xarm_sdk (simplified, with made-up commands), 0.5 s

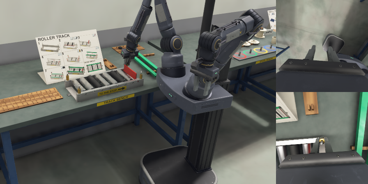R 275 -398 84, 5 -30 -95, -99 -17 0, 17. L 268 447 332, 0 0 -100, 34 -94 0, 43. Base. Camera 1013 1426 981, -36 -79 -49, -92 38 6
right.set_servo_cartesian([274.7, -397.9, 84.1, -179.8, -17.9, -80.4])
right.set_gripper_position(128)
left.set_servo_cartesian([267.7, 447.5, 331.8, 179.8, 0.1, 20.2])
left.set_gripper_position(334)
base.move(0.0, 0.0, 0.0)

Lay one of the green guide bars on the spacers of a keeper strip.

right.set_servo_cartesian([275.0, -398.0, 92.4, -179.9, -17.9, -80.4])
right.set_gripper_position(244)
left.set_servo_cartesian([267.6, 447.3, 331.9, 179.8, 0.1, 20.2])
base.move(0.0, -0.1, 0.0)
